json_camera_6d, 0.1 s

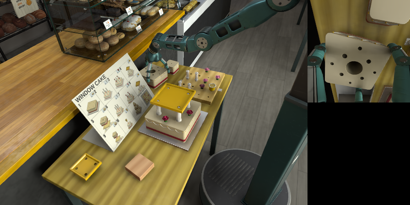R 4 -183 1360, 7 76 65, 57 50 -64, 148, tips 0 -87 150, 74 43 151, -74 43 151. Base. Camera 782, -7 -76 -65
{"arm": {"position": [0.004, -0.183, 1.360], "rotation": [0.815, -0.419, 0.400, 0.575, 0.503, -0.645], "gripper": 0.148, "thumb": [0.000, -0.087, 0.150], "index": [0.074, 0.043, 0.151], "middle": [-0.074, 0.043, 0.151]}, "base": [0.000, 0.000, 0.000]}

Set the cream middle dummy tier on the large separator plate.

{"arm": {"position": [0.004, -0.188, 1.356], "rotation": [0.815, -0.419, 0.399, 0.575, 0.501, -0.647], "gripper": 0.140, "thumb": [0.000, -0.070, 0.155], "index": [0.049, 0.028, 0.158], "middle": [-0.052, 0.030, 0.158]}, "base": [0.000, 0.000, 0.000]}
